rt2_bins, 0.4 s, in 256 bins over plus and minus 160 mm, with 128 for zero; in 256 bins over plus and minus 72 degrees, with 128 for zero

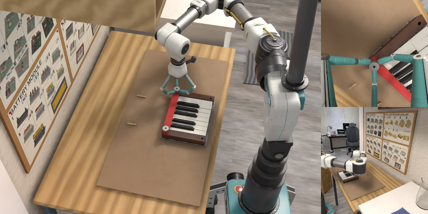R 402 -261 38, 0 0 -100, -9 100 0, 20, tips 0 -17 167, 14 8 166, -15 8 167. Base. Camera 419 1043 1513, 3 -64 -77, -100 -3 -1

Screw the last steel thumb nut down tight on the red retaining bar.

0 128 128 128 128 128 96 223 128 123 131 135 129 131 123 132 131 128 128 128
